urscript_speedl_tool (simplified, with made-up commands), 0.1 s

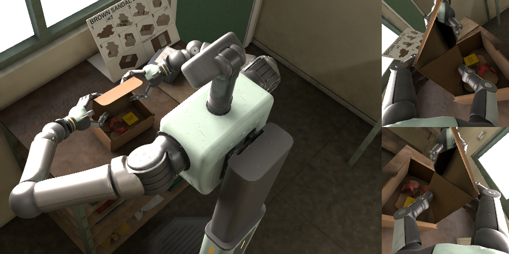R -134 1347 1123, -82 29 -49, -55 -66 52, 50, tips 0 -35 144, 23 35 147, 0 33 146, -23 33 146. L -234 1345 1032, 57 29 77, 47 66 -59, 52, tips 0 36 145, 23 -35 147, 0 -34 147, -23 -33 147. Base. Camera 2348, 7 81 58, 100 -8 0

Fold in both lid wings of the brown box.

right: speedl(in_tool([-0.014, 0.046, 0.007, 0.11, 0.05, 0.39]), a=5)
right: rq_move(152)
right: set_thumb([0.000, 0.000, 0.000])
right: set_index([0.000, 0.000, 0.000])
right: set_middle([0.000, 0.000, 0.000])
right: set_ring([0.000, 0.000, 0.000])
left: speedl(in_tool([-0.018, -0.053, 0.006, -0.16, 0.02, -0.45]), a=5)
left: rq_move(147)
left: set_thumb([0.000, 0.000, 0.000])
left: set_index([0.000, 0.000, 0.000])
left: set_middle([0.000, 0.000, 0.000])
left: set_ring([0.000, 0.000, 0.000])
set_base([0.000, 0.000, 0.00])
